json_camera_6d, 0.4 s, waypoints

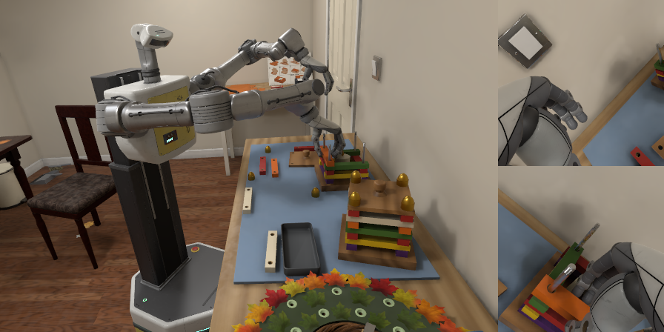R 273 -48 1121, 8 91 42, 100 -8 -3, 29, tips 15 28 134, 25 73 136, 6 73 136, -12 74 132. L 284 -312 1335, 9 90 42, -95 -6 32, 60, tips 12 -13 134, 25 -89 136, 7 -89 136, -11 -89 132. Base. Camera 558, -8 -91 -42
{"right": {"position": [0.273, -0.048, 1.121], "rotation": [-0.009, -0.417, 0.909, 0.997, -0.075, -0.025], "gripper": 0.029, "thumb": [0.015, 0.028, 0.134], "index": [0.025, 0.073, 0.136], "middle": [0.006, 0.073, 0.136], "ring": [-0.012, 0.074, 0.132]}, "left": {"position": [0.284, -0.312, 1.335], "rotation": [-0.313, 0.424, -0.850, -0.946, -0.059, 0.319], "gripper": 0.060, "thumb": [0.012, -0.013, 0.134], "index": [0.025, -0.089, 0.136], "middle": [0.007, -0.089, 0.136], "ring": [-0.011, -0.089, 0.132]}, "base": [0.000, 0.000, 0.000]}

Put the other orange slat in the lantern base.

{"right": {"position": [0.251, -0.135, 1.092], "rotation": [-0.009, -0.417, 0.909, 0.997, -0.075, -0.025], "gripper": 0.030, "thumb": [0.015, 0.028, 0.135], "index": [0.025, 0.073, 0.136], "middle": [0.006, 0.073, 0.136], "ring": [-0.012, 0.074, 0.132]}, "left": {"position": [0.284, -0.312, 1.335], "rotation": [-0.313, 0.424, -0.850, -0.946, -0.059, 0.319], "gripper": 0.061, "thumb": [0.013, -0.013, 0.134], "index": [0.025, -0.089, 0.136], "middle": [0.007, -0.088, 0.136], "ring": [-0.011, -0.089, 0.132]}, "base": [0.000, 0.000, 0.000]}
